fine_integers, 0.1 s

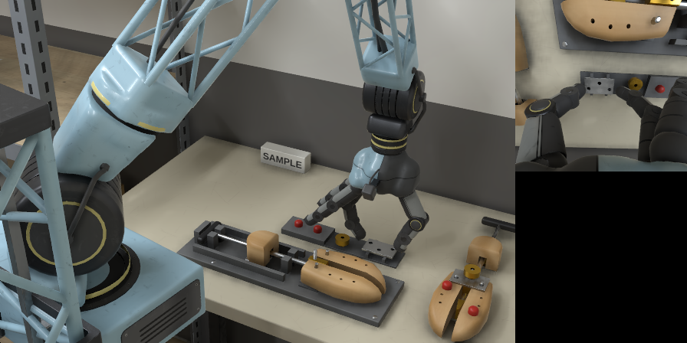R 590 -154 45, -1 0 -100, -17 99 1, 53, tips 0 -40 176, 30 123 159, 0 36 178, -30 125 157. Camera -390 -672 795, 67 55 -49, 63 -78 -1
58974,-15360,4525,2623,-31256,-73,5307,0,-3991,17586,3034,12275,15882,0,3646,17785,-3034,12450,15709

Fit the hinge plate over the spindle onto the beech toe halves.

59024,-15392,3951,2603,-31261,-72,4790,0,-3811,17582,3034,12473,15683,0,3440,17773,-3034,12422,15682
